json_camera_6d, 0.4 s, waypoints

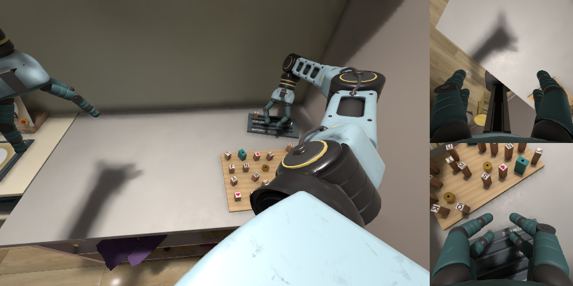R 240 -87 697, -26 91 32, -88 -36 31, 26, tips 19 -21 131, 19 21 131, -19 21 131, -19 -21 131. L -320 -40 343, 0 65 76, 68 -56 48, 112, tips 19 66 131, 19 -66 131, -19 -66 131, -19 66 131. Base. Camera 1355, 0 -65 -76
{"right": {"position": [0.240, -0.087, 0.697], "rotation": [-0.395, 0.201, -0.896, -0.881, -0.359, 0.308], "gripper": 0.026, "thumb": [0.019, -0.021, 0.131], "index": [0.019, 0.021, 0.131], "middle": [-0.019, 0.021, 0.131], "ring": [-0.019, -0.021, 0.131]}, "left": {"position": [-0.320, -0.040, 0.343], "rotation": [-0.736, -0.512, 0.444, 0.677, -0.556, 0.481], "gripper": 0.112, "thumb": [0.019, 0.066, 0.131], "index": [0.019, -0.066, 0.131], "middle": [-0.019, -0.066, 0.131], "ring": [-0.019, 0.066, 0.131]}, "base": [0.000, 0.000, 0.000]}

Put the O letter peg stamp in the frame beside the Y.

{"right": {"position": [0.269, -0.055, 0.668], "rotation": [0.029, 0.239, -0.970, -0.999, 0.025, -0.024], "gripper": 0.026, "thumb": [0.019, -0.021, 0.131], "index": [0.019, 0.021, 0.131], "middle": [-0.019, 0.021, 0.131], "ring": [-0.019, -0.021, 0.131]}, "left": {"position": [-0.320, -0.040, 0.343], "rotation": [-0.736, -0.513, 0.443, 0.677, -0.557, 0.480], "gripper": 0.112, "thumb": [0.019, 0.066, 0.131], "index": [0.019, -0.066, 0.131], "middle": [-0.019, -0.066, 0.131], "ring": [-0.019, 0.066, 0.131]}, "base": [0.000, 0.000, 0.000]}
